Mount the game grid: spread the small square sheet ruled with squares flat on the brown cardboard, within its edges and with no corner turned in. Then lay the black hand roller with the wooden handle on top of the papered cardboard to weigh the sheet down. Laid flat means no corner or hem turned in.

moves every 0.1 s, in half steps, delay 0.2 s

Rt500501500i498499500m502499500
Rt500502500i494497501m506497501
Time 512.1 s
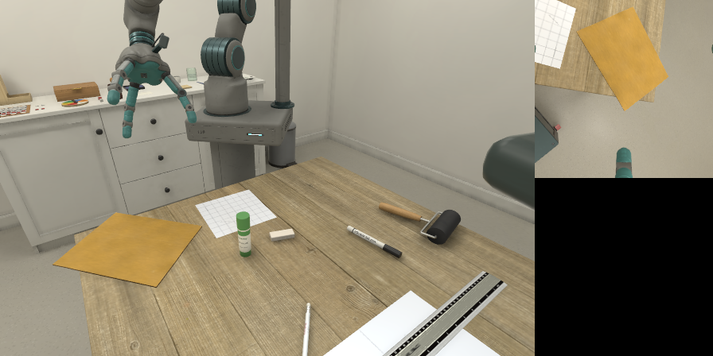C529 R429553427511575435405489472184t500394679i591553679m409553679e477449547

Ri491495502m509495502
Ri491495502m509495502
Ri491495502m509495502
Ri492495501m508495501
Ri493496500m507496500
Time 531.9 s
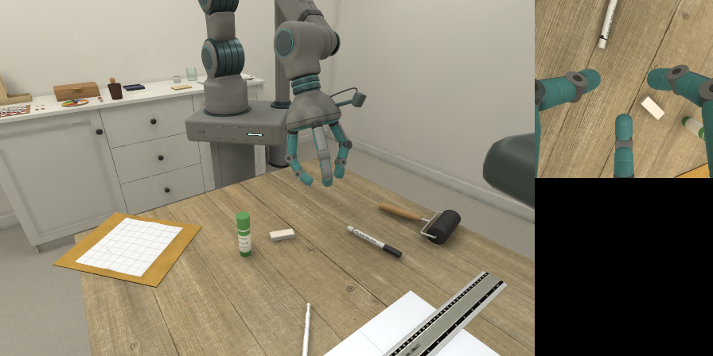C529 R536580399521592468415501448058t500461679i534519679m466519679e483452499

R603508508503482500500
R601514508503484500500
R601522508500484500500
R596534508500486500500
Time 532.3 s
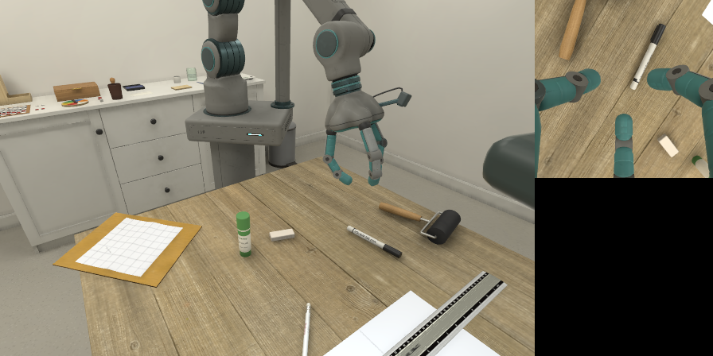C529 R559582401524593473422501437058t500461679i534519679m466520679e493456494

R589542507498488499500
R570548505496492499500
R550548504496494499500
R526530503
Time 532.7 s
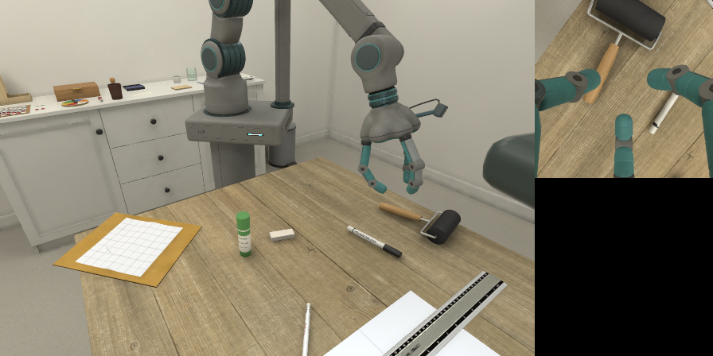C529 R578591403525593474428500430058t500461679i534519679m466520679e505464490

R507510501
hold
hold
R505526494
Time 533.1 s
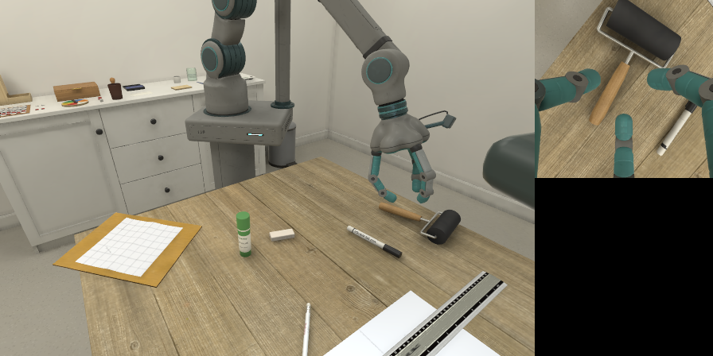C529 R581595403526593473429499429058t500461679i534519679m466520679e508466489

R510550487
R505556491
R502540494
R500524500
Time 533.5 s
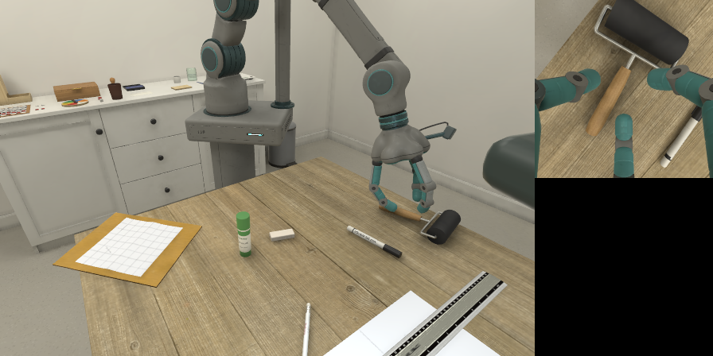C529 R583603401526593473429500429058t500461679i534519679m466520679e511471486

hold
R501498498
hold
R500500500t500505500i495498500m504498500
R500504500
R500510500t500505500i495497500m504497500
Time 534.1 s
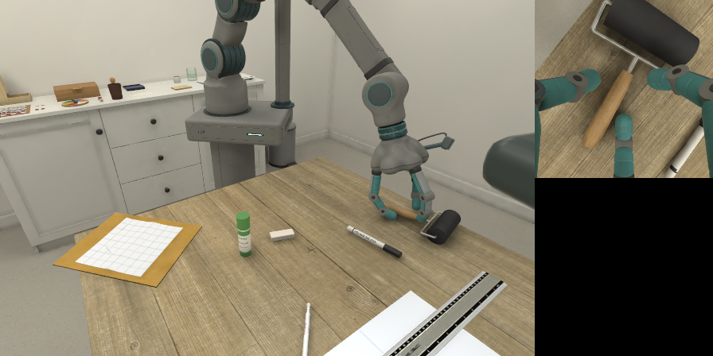C529 R583606401526593473429500429058t500462679i534519679m466519679e512473485

R500514500t500505500i496497500m504497500
R499516502t500505500i496497500m503498501
R499518502t500505500i495497500m502498501
R499520502t500505500i495497500m501499502
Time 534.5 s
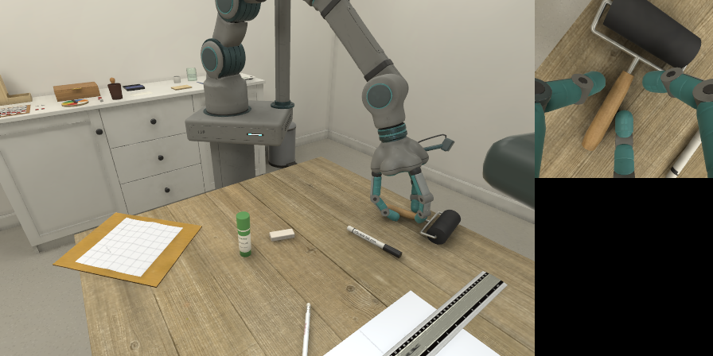C529 R583608401526593473429499429042t500469679i528516679m475515677e513474484

R500518503t500505500i495497500m499499502
Rt500505500i495497500m498500503
Rt500505500i495497500m497500504
Rt500505500i495497500m492502504
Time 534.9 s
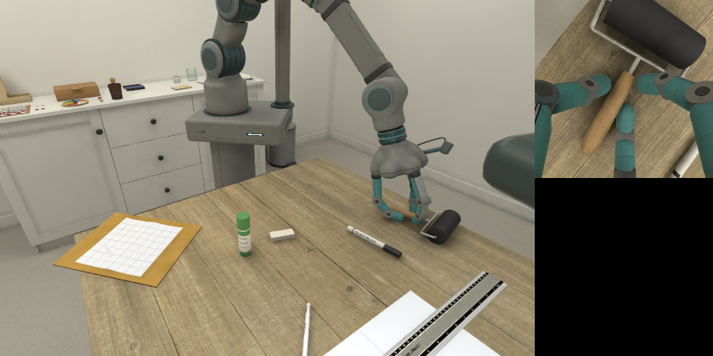C529 R583609401526593473429499429027t500475679i522512679m483512675e513474484

Rt500505498i493495496m499498501
Rt500516490i479487485m513490491
Rt500527483i468480474m526482480
Rt500529481i471479475m528481476
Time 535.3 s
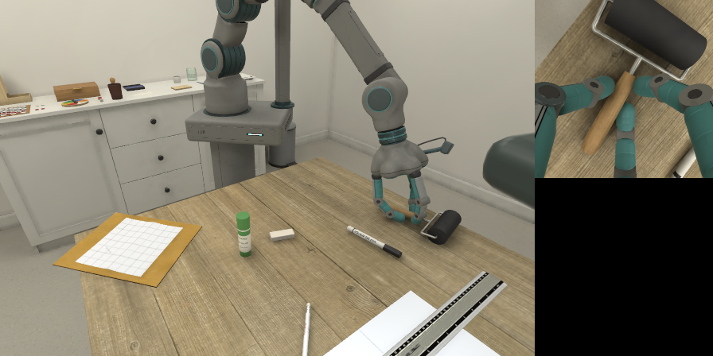C529 R583609401527593473429500429021t500478679i516511678m485512675e513474484

Rt500530481i482481484m522481481
Rt500529482i484480484m520481481
Ri484480485
Ri485479485
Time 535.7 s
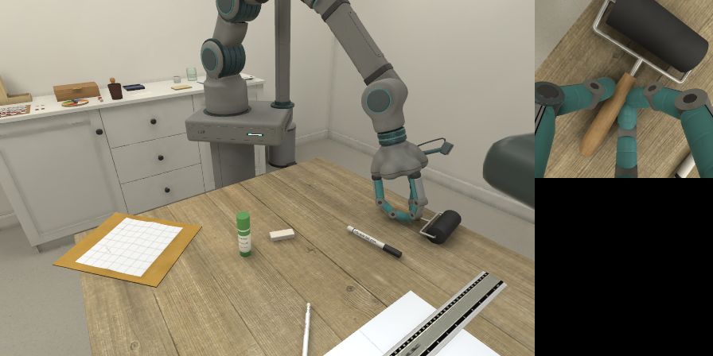C529 R583609401527592473429500429010t500480677i506509673m492510672e513475484

hold
Rt499530481m519480481
R494506501t499530481i486479485
R486494504
R476476511502502501500t499530481i487479486m519480481
R462454516502504501500t499528482i490480489m516481483
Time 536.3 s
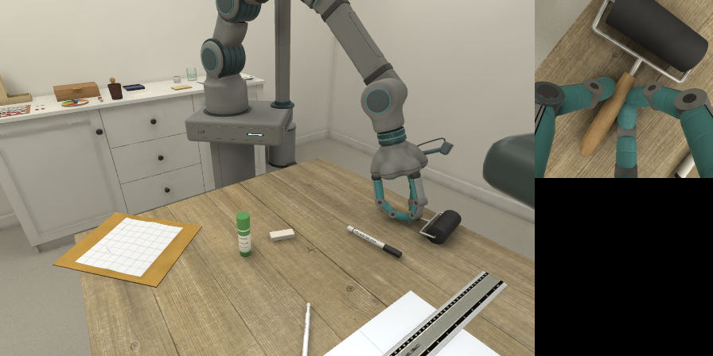C529 R582609401527593473429500429010t500479678i506509673m492509672e513474484

R447442522502506501500t499524486i497483494m510484489
R428442530500510500500t499527483i494481492m513482486e447438537
R414450534500514500500t499533478i491479489m516480483
R404462534502516501500t499534477i489478488m517479482
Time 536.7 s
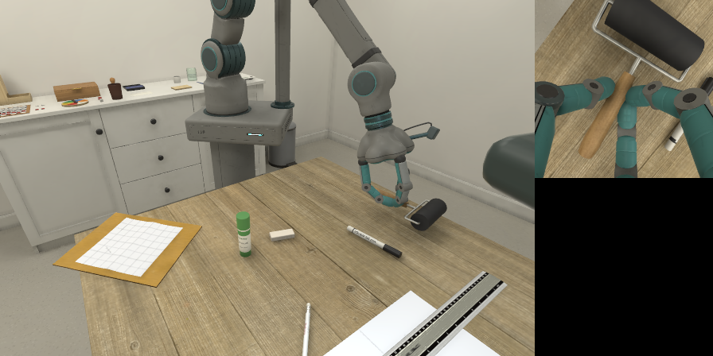C529 R571598406526593473426500433010t500478678i507508673m492509672e503463490

R401472531502516501500t499532479i490478488
R396484527502518501500t499532479i491478489
R395490526502520501500t499532479i492478489
R393494522502522501500t499532478m516479482
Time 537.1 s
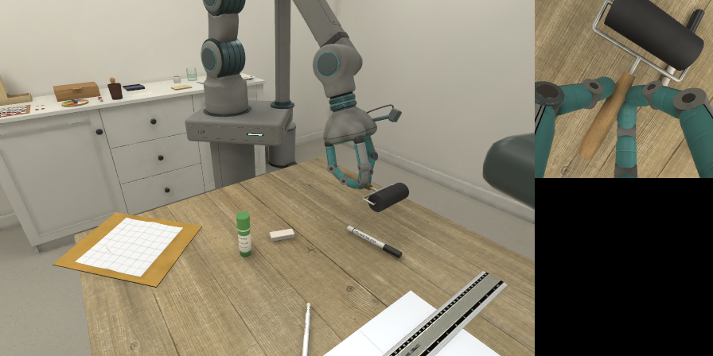C529 R549592413522593470418501442009t500478678i507508674m492509672e490454500

R394496518500522500500t499532478i493478489
R395500513502522501500t499533478i494478490
R394498508502524501500t498533478m515479483
R392498504502526501500t498533478i495478491
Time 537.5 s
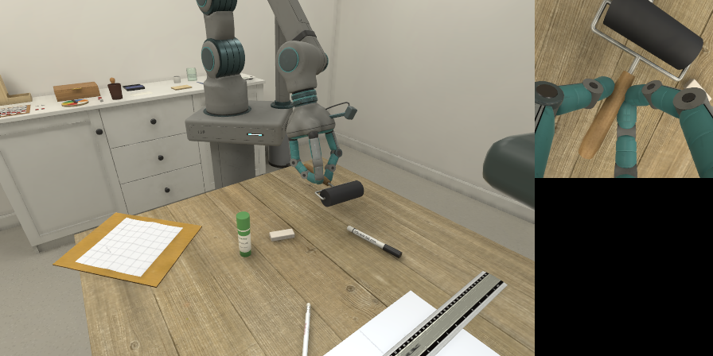C529 R526592417518593468410502456009t500478678i507507674m492508672e478450507

R392500501500526503500t498533477
R391498495500524503500t498534477i496478491m514479483
R392498491500524503500t498534477i497478492
R393498484500526503500t498534477
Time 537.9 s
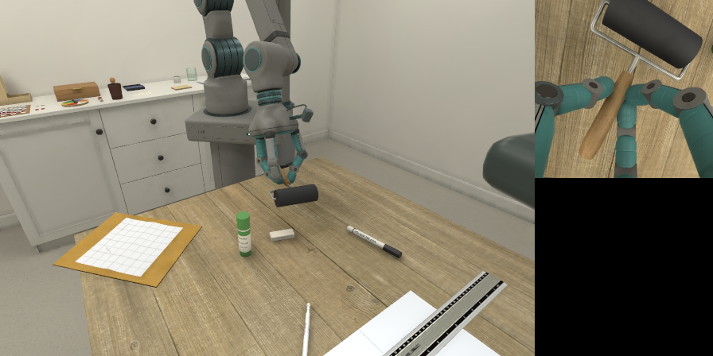C529 R502592417511594466404502474009t500478678i508507674m493508672e471448512

R393498481499526504500t498534477i498479493m513478484
R393496477499524504500t498534477
R394498472498524503500t498534477
R394498467498524503500t498535477m512477484
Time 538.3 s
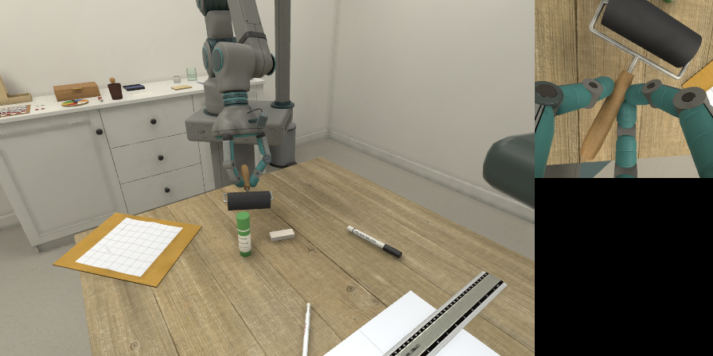C529 R478592413504594465400501492009t500478678i508507674m493508672e468448512

R396498463499524504500t498535476i498480493
R398498457498522503500t498535476
R398502455498520503500t498535476i499480494
R401506452499520502500t498535476m511476484
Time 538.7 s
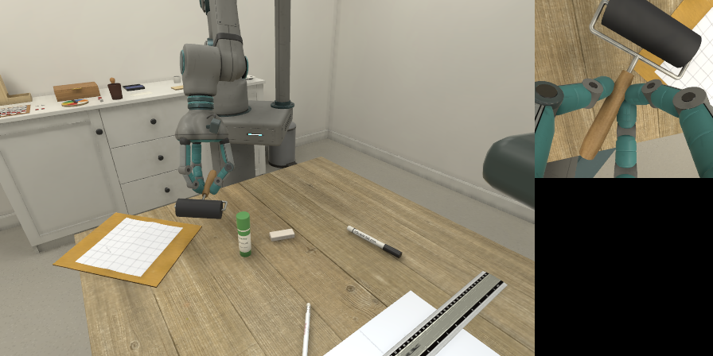C529 R456592406497593464400501509009t500478678i508507674m493508672e466449506

R403508448499518502500t498535476
R406514445498514503500t498535476
R411522447498512503500t498535475
R426526454496510502500t498535475i500481494
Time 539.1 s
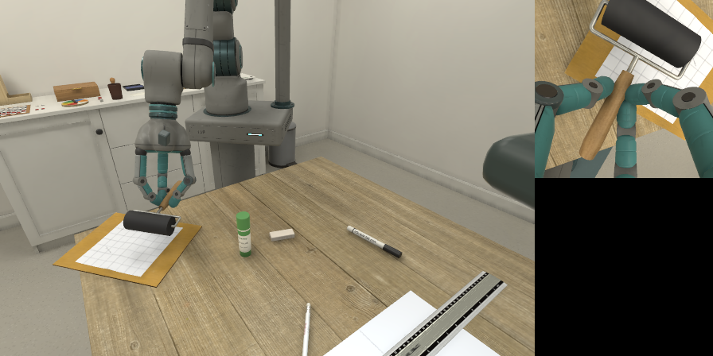C529 R435594396493593465402500522009t500478678i508507674m493508672e462453493

R446526465496506502500t498535475
R471516479t498536475
Rt498536476i500481495
Rt498536475
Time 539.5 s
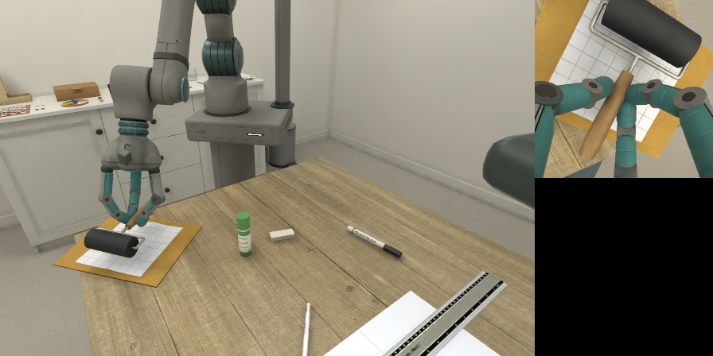C529 R423600388491593464404500526009t500478678i508507674m493508672e458458484

Rt498536475
R501502498500502500500t498536475
R501518498500506500500t498536475m511476485
R500536500500508500500t498536475
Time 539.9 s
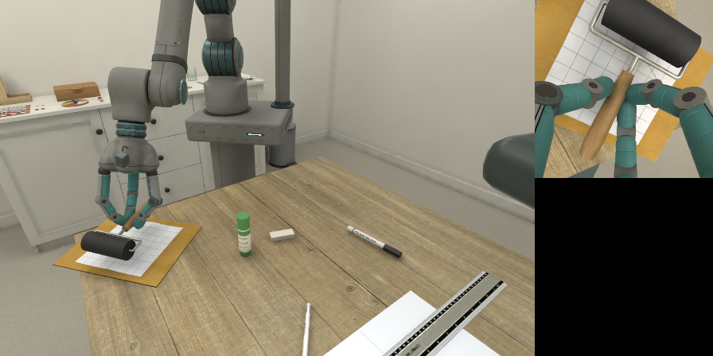C529 R423600388490593464404500527009t500478678i508507674m493508672e458458483

R502538501499506502500t498536475
R500528500497504500500t498536475
R500516500t498536474
R499506502500500500500t498536475m511476484
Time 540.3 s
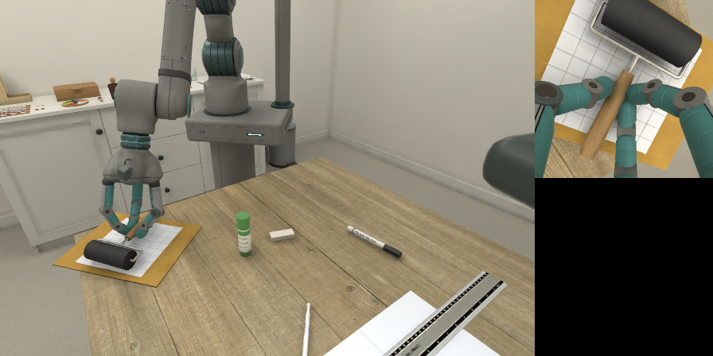C529 R423607388488593464405500531009t500478678i508507674m493508672e458461480

Rt498536475
Rt498536475
Rt498528482i497489496m512485487
Rt500510495i500495499m503494497
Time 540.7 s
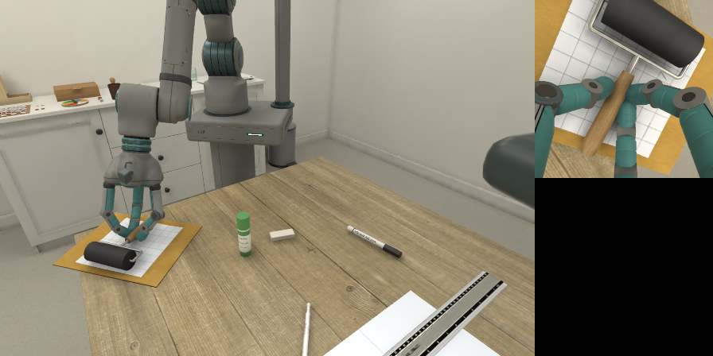C529 R423608388488592464405500531009t500478678i508507674m493508672e457462480

R500498500t500499500i501500500m499500500
R500496500t500497500i503501500m497501500
R501494498t500496500i505502500m496502500
R500492500t500483500i523511503m479509504
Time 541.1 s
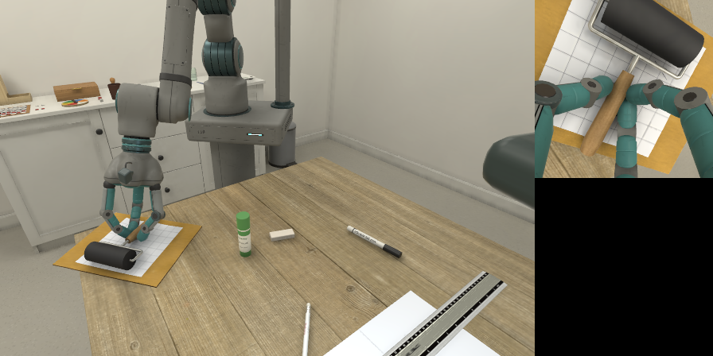C529 R423608388488593464405500531014t500475679i509509675m491510673e457462480

R500486500t500471500i533517504m467516505
R500474500i531516503m468515504
R500460500t500487500m480510502
R501444506m491504501
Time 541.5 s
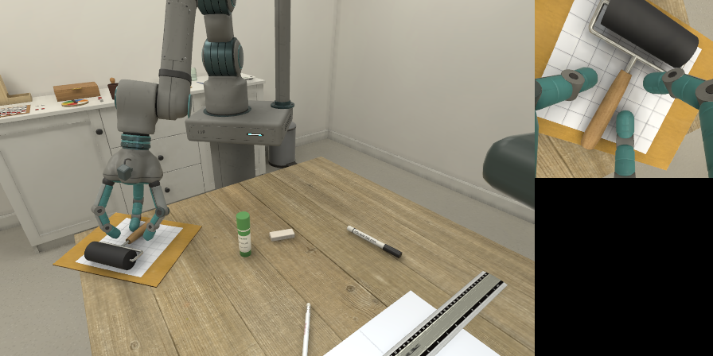C529 R423604388488593464405500531074t500449679i539523678m462523678e458460482

R504432514
R508422525500500500500m498501500
R512422540
R518430555498500499500
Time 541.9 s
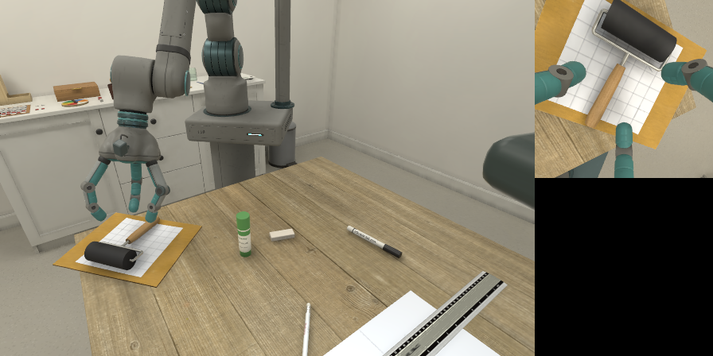C529 R424590391488592464405500531089t500445679i547528678m453527679e460453492

R520442567498500499500e513466592
R522454571498500499500
R521468570500500500500
R518478558500500500500
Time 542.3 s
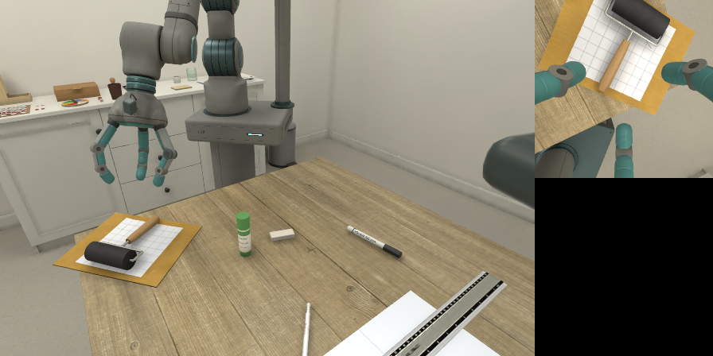C529 R428577405488592461405501531090t500445679i547528678m453528678e463446513

R514484544
R507492523
R502498507
hold
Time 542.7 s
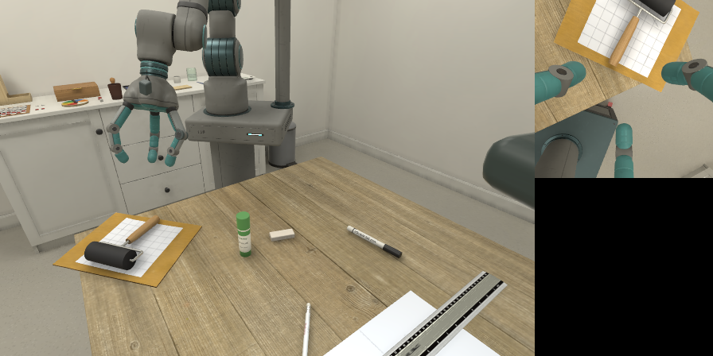C529 R431573414488591461405501531090t500445679i547528678m453528678e464446525

hold
hold
hold
hold
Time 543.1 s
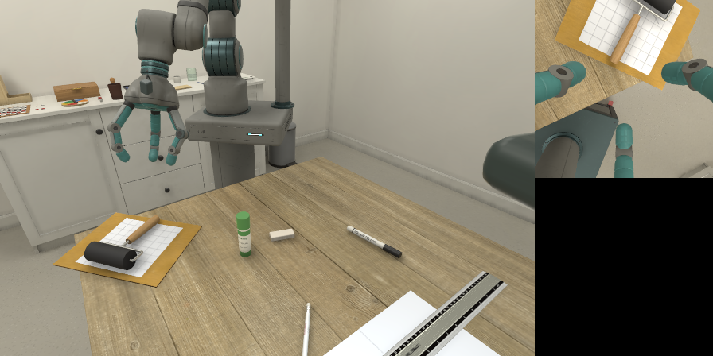C529 R431573414488592461405501531090t500445679i547528678m453528678e464445525

hold
hold
hold
hold
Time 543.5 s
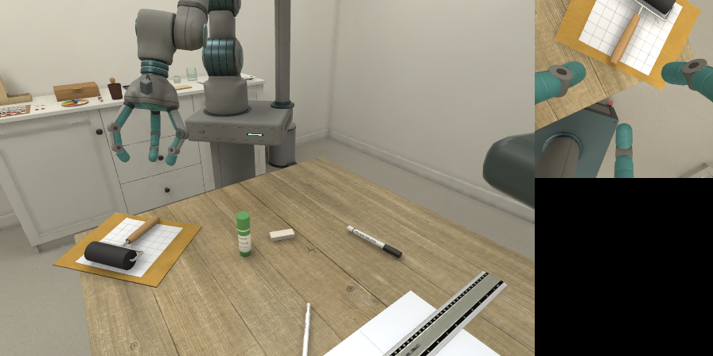C529 R431573414488592461405501531090t500445679i547528678m453528678e464445525

hold
hold
hold
hold
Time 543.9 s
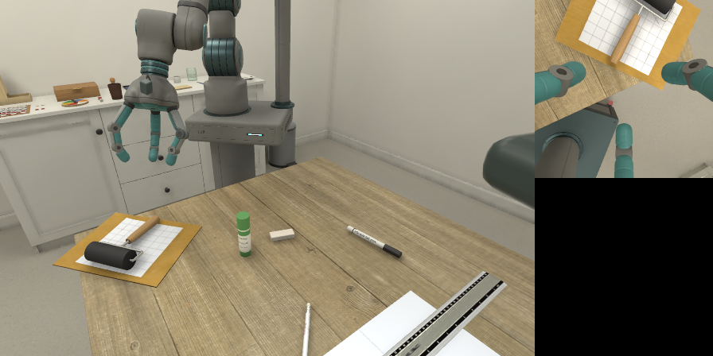C529 R431573414488592461405501531090t500445679i547528678m453528678e464445525

done
